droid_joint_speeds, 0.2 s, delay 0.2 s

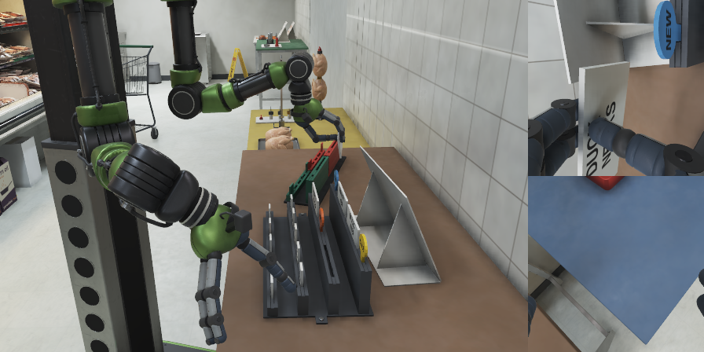R joints 47 1 104 49 -88 63, 493 -502 213, 51 -27 -81, -46 -89 0, 126, tips 0 -75 146, 12 74 147, -12 74 147. L joints 4 -8 121 -3 -111 1, 494 263 225, 66 10 -74, -74 -5 -67, 0, tips 0 -11 134, 12 -23 150, -12 -23 150. Torso joints 838. Base. Camera 666 -1011 622, -27 89 -37, 96 28 -2

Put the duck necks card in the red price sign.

[0.00, 0.00, 0.00, 0.00, 0.00, 0.00, 0.00, 0.000, 0.000, 0.000, 0.000, 0.000, 0.000, 0.000, 0.000, 0.000, 0.73, 0.15, -0.16, -0.02, 0.00, -0.88, 1.00, 0.000, 0.000, 0.000, 0.000, 0.000, 0.000, 0.000, 0.000, 0.000, 0.000, 0.000, 0.000, 0.00]
